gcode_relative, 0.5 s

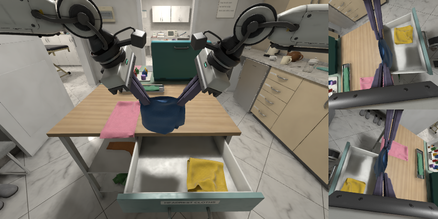R 527 -60 1045, 34 43 -84, 92 1 38, 4. L 524 63 1051, 37 -33 -87, -92 -1 -39, 4. Base. Head 0 34. Camera 159 0 1259, 83 0 -56, 0 -100 0

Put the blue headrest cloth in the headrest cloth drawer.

T1 G91 G1 X-11.1 Y1.1 Z15.8 A9.9 B-1.8 C4.2 S0.5
T2 G91 G1 X-21.0 Y-1.9 Z36.5 A9.8 B-1.8 C4.1 S0.5
